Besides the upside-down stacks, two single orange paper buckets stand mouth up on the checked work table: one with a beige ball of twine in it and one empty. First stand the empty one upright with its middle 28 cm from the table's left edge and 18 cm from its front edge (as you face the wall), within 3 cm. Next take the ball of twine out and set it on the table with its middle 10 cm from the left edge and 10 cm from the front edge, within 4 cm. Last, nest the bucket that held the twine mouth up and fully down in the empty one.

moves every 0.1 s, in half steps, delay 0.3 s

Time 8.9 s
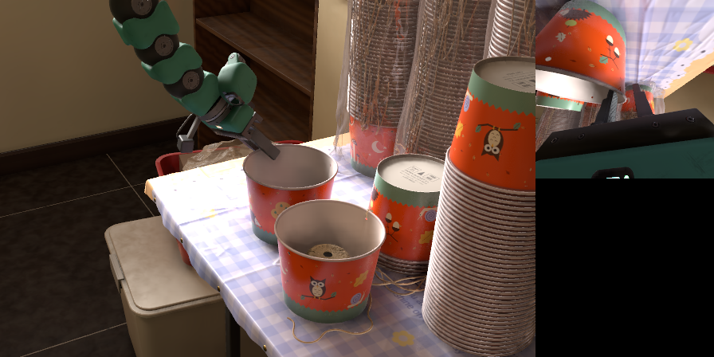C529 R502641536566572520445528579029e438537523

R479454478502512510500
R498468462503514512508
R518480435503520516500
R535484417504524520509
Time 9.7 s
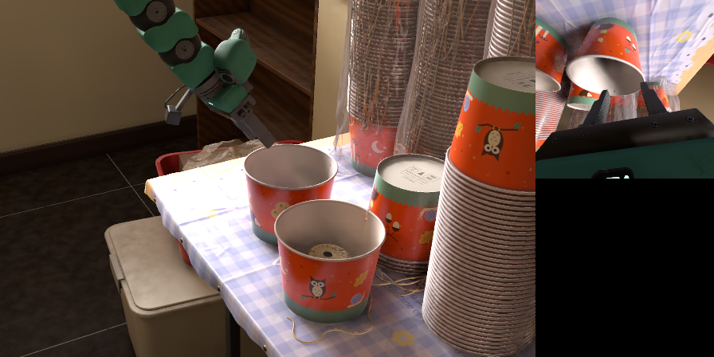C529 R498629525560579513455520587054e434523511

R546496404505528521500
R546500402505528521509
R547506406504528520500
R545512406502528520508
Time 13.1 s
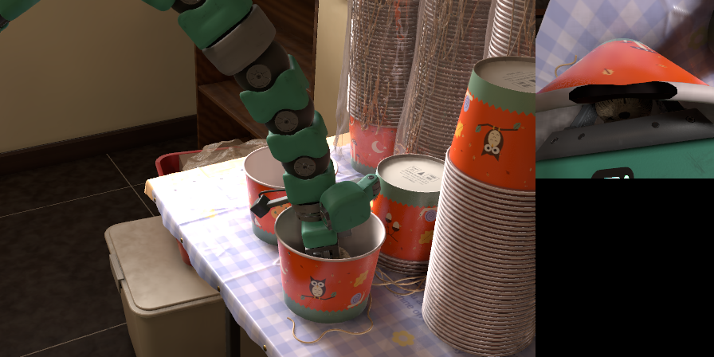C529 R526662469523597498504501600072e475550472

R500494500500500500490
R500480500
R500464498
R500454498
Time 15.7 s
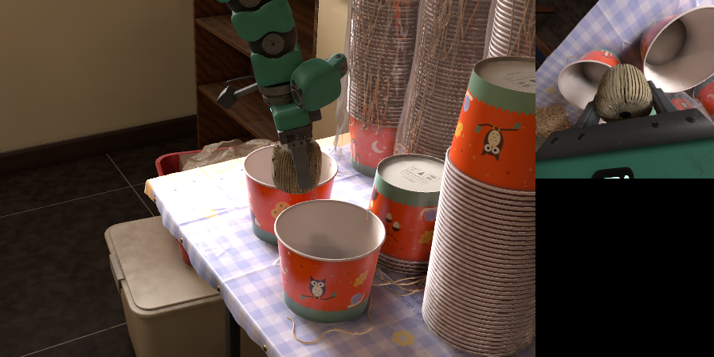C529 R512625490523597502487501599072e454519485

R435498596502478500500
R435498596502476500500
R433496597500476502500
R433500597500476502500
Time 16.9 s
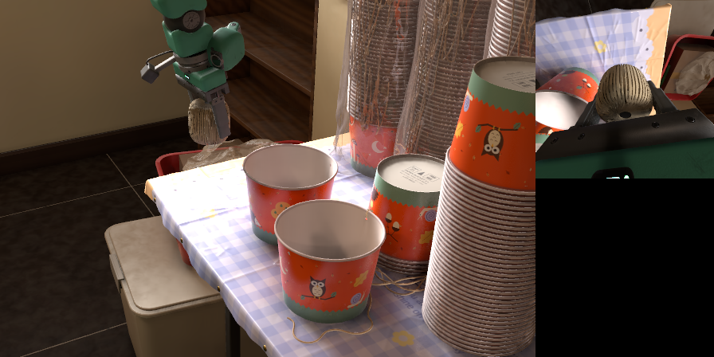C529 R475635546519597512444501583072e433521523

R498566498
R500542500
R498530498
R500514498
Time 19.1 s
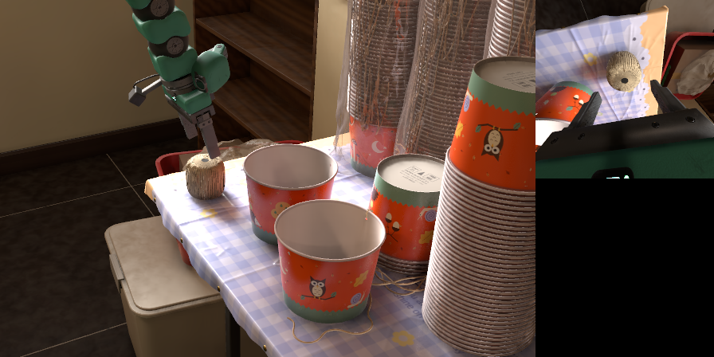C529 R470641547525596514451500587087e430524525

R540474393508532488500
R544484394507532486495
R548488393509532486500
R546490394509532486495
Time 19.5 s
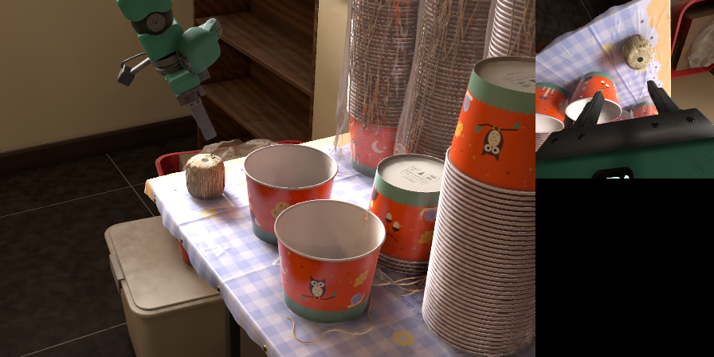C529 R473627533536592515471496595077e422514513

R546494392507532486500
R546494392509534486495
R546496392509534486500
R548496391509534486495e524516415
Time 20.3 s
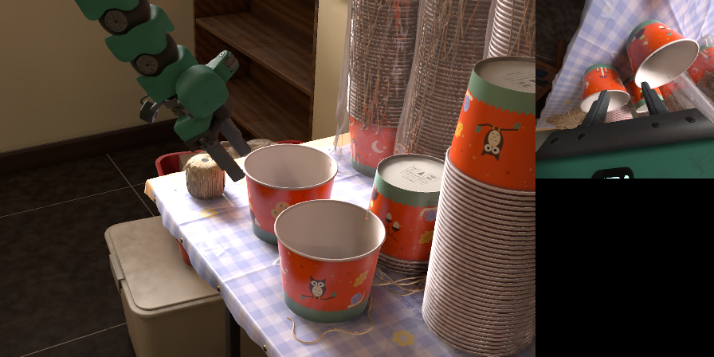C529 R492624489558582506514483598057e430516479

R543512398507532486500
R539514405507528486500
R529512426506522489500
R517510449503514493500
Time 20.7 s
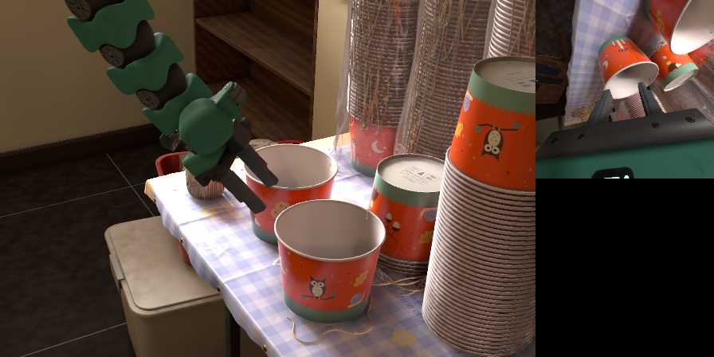C529 R502625467566575497533474591047e435521460

R509506475500508498500
hold
hold
hold
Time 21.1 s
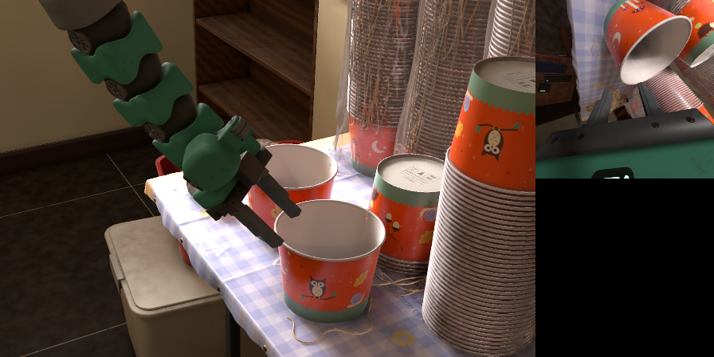C529 R508628452570571490544467583047e437528448

R508512500500500500493
R520526500502500500485
R529538500
R531540499500500498489
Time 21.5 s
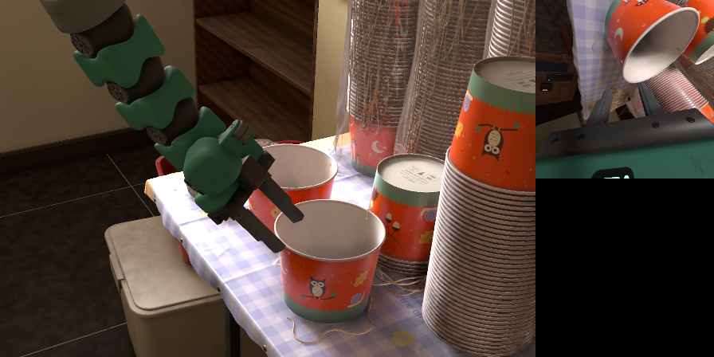C529 R508629451570570489546468583047e438528448

R527536500
R518524500
R508508500
hold
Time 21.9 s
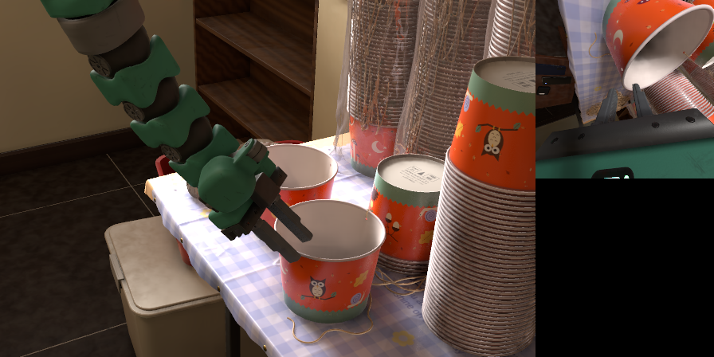C529 R513635451570571489546467583028e445535446

hold
R498498498500500500472
hold
hold
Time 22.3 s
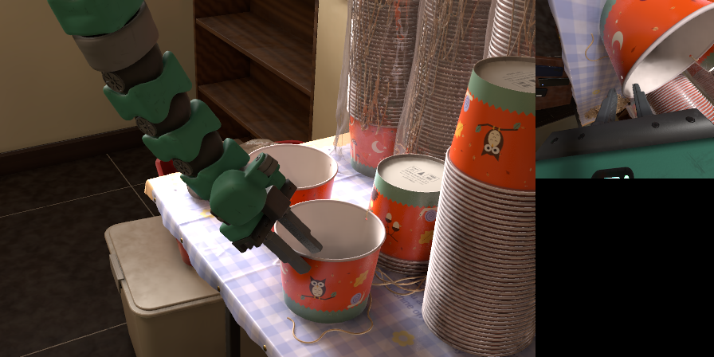C529 R516639451571570489545467583028e447539446

hold
R500498500
hold
hold
hold
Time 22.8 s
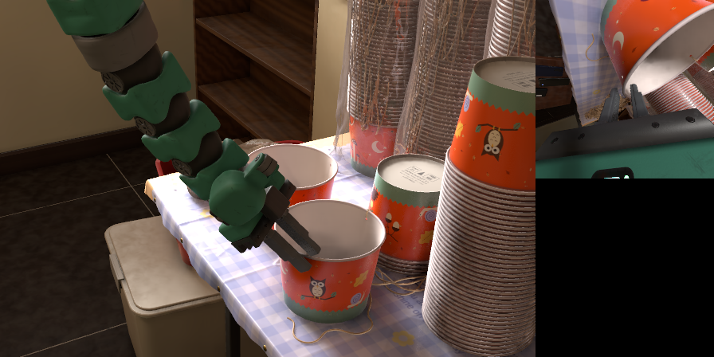C529 R516639450571570489545467583007e447539446

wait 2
R500484500
R500466500
R498440500
R500420500
R502404498
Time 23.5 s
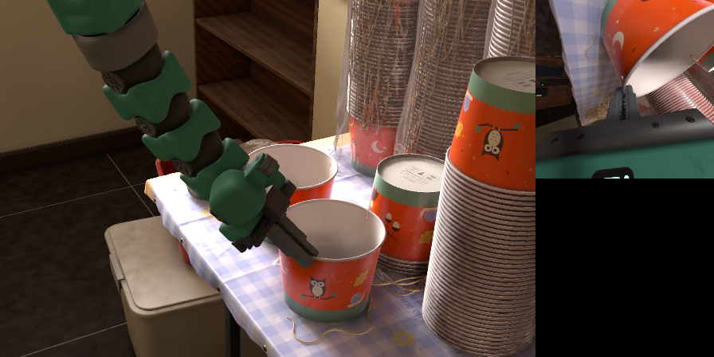C529 R516639451571570489545467583005e447538446

R500400500
R499398513
R494408530500498500500
R492430557500490500500
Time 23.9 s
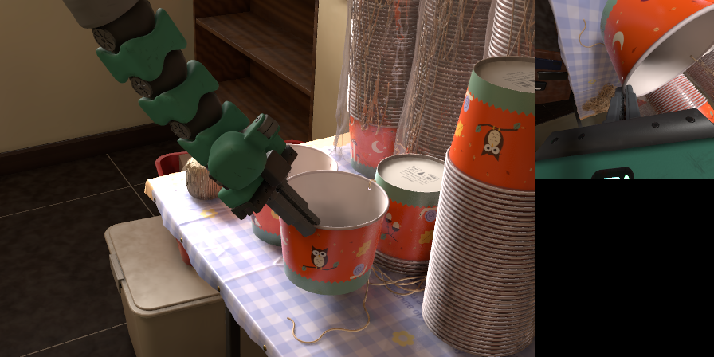C529 R516624451570570489545467583005e441525452

R490452576500484500500
R488478595502480500500
R484490606502478500500
R483498608502476500500
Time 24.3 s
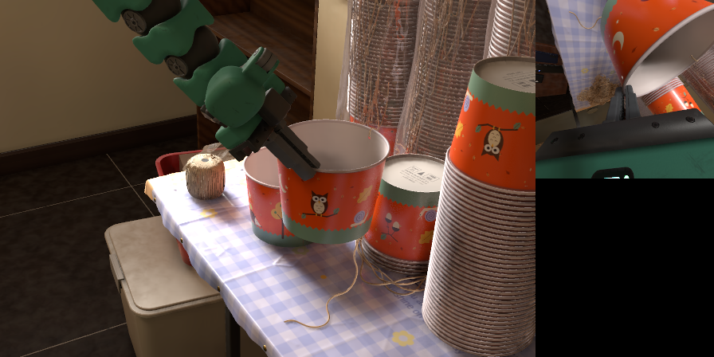C529 R515605457571570491543467584005e432512463

R483502608500476500500
R483504600500478500500
R483502592502480500500
R486502569502486502500
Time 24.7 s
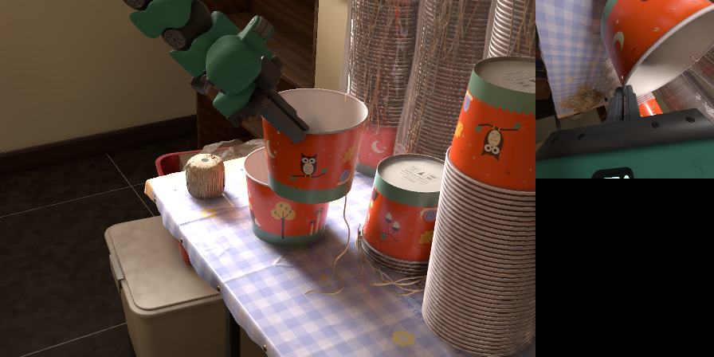C529 R512603478571570501531467589005e429509472

R490500547502490502500
R495500526
R497500507500498500500
R500500500
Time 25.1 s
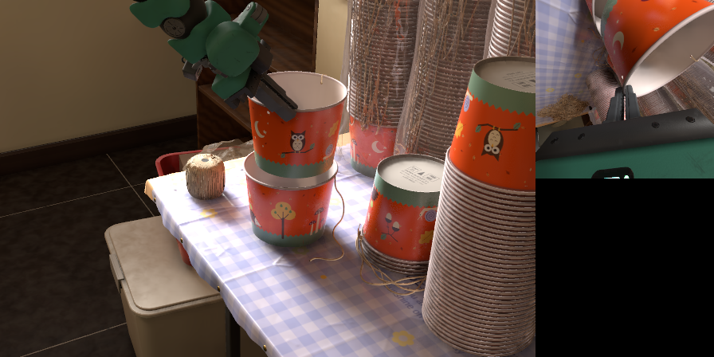C529 R509603496571570510519467593005e428509479

hold
hold
hold
hold
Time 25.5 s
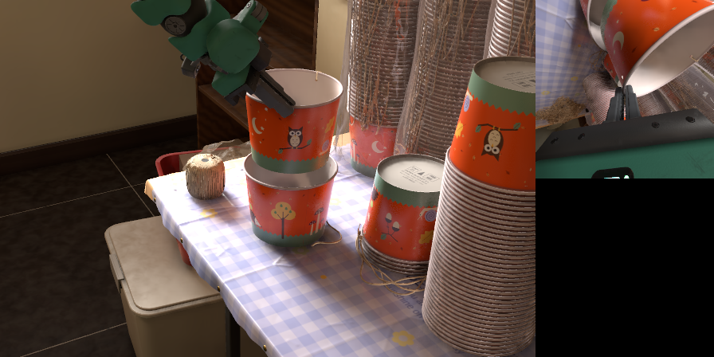C529 R509603499570570512517467593005e428509481

hold
hold
hold
hold
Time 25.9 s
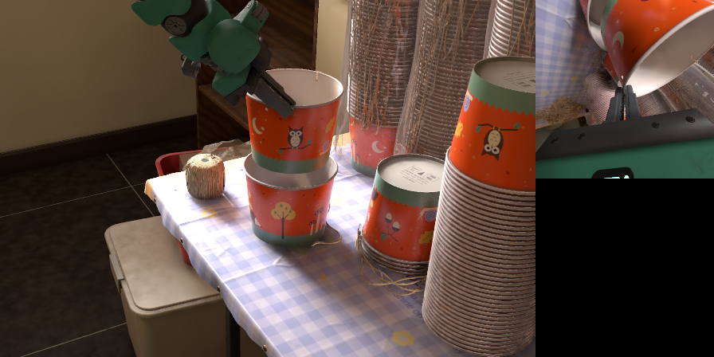C529 R509603499570570512517467593005e428509481

hold
hold
hold
R498514498
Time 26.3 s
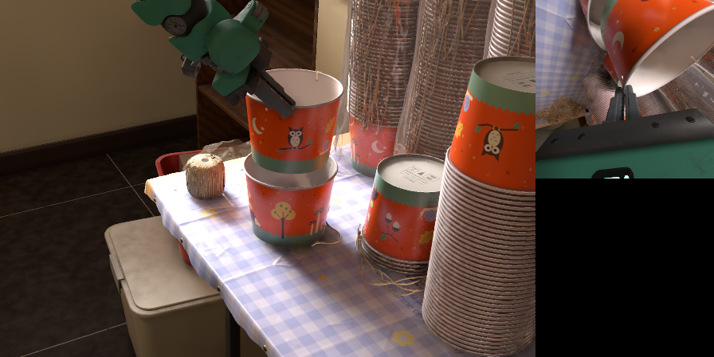C529 R509603499570570512517467593005e428509481

R498532498
R497558497500502500500
R499572496498502498500
R500582498
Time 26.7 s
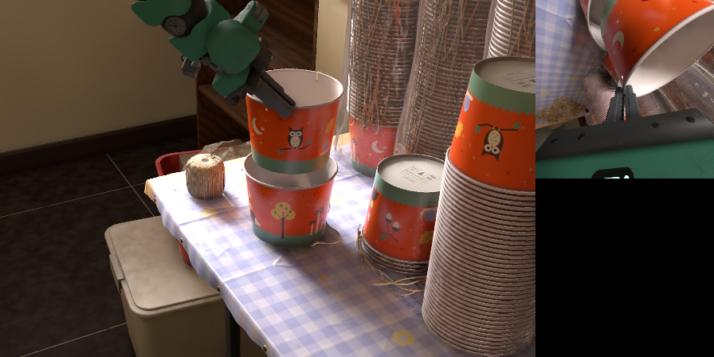C529 R509604499570570512517467593005e429510480

R498582500
R496572501
R496556501
R498540498
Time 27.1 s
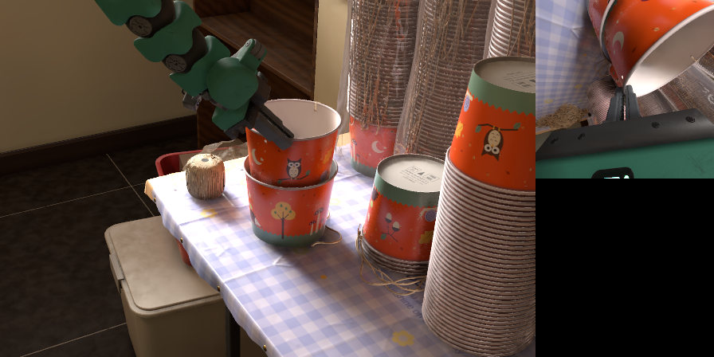C529 R509619498570570511518468593005e437520478

R498524498
R498512500
R500504500500500500515
R500500500
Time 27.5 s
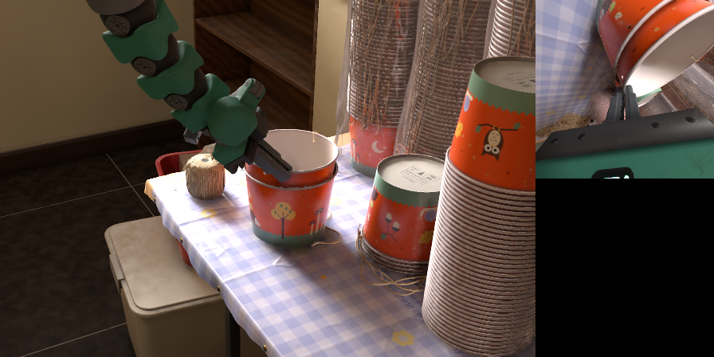C529 R509633498570570511518468593005e445531475

hold
hold
hold
hold
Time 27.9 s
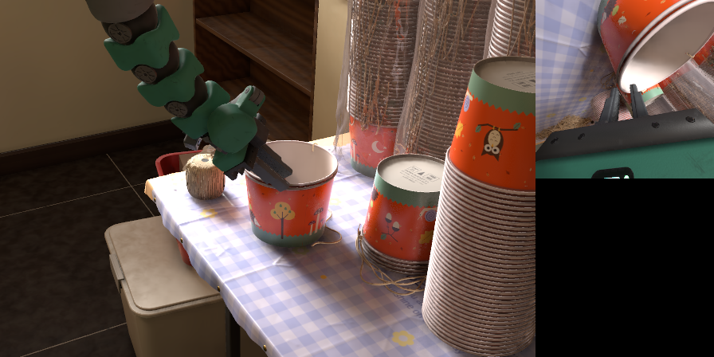C529 R508634498570570511518468593020e446533475

hold
R491486496
R482470494500500500517
R471448490
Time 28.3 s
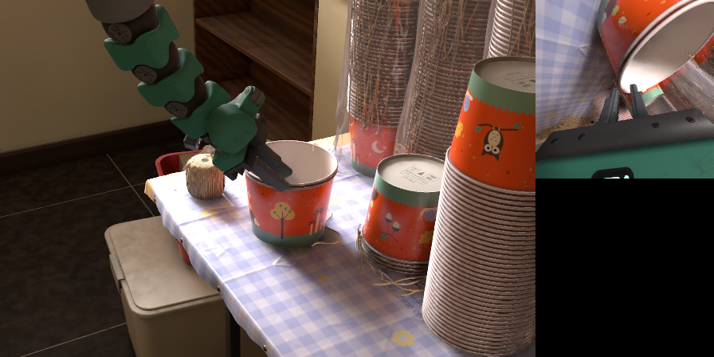C529 R508635498570570511518468593020e446533475

R462432488500500500540
R456424487500500502540
R459424489500500502540
R467440491500500500540
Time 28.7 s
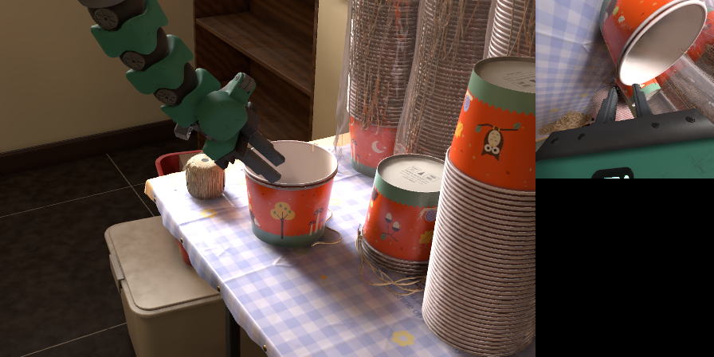C529 R504627497571570511518468593043e441528474

R476460495500500500513
R489482498
R498490498
hold
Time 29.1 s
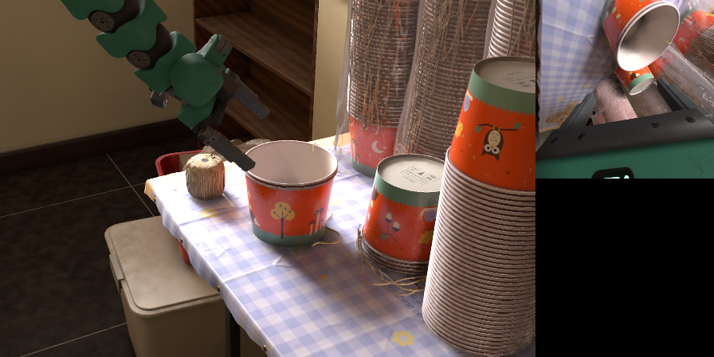C529 R497615495571570511518468593108e427515474

hold
R500498500
hold
hold
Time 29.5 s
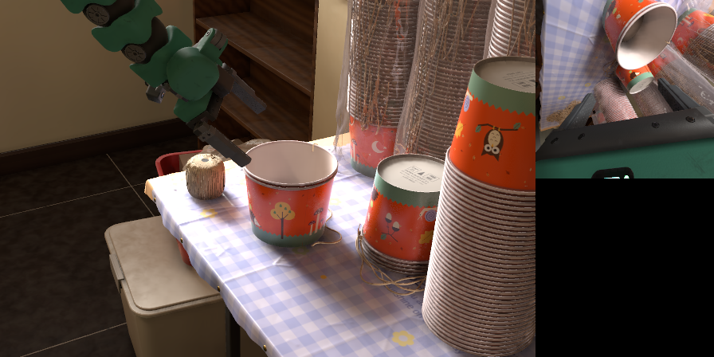C529 R495612495570570511518468593110e424513474

hold
hold
hold
hold
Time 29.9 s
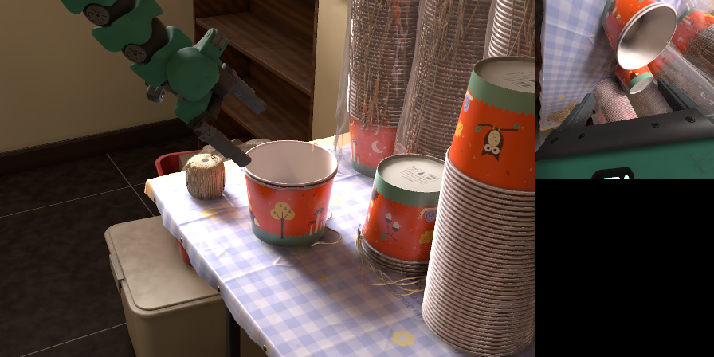C529 R495613495570570511518468593110e424513474

hold
hold
hold
hold
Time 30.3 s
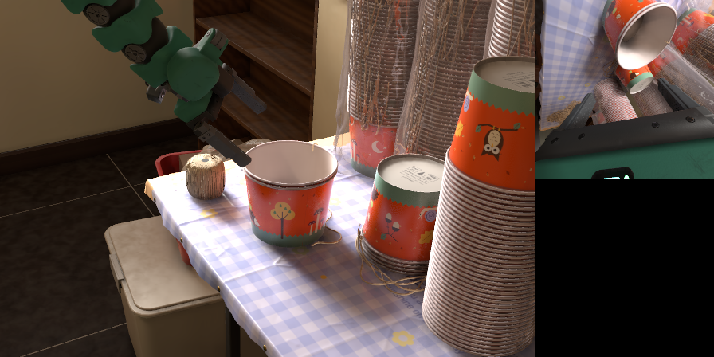C529 R495613495570570511518468593110e424513474

done
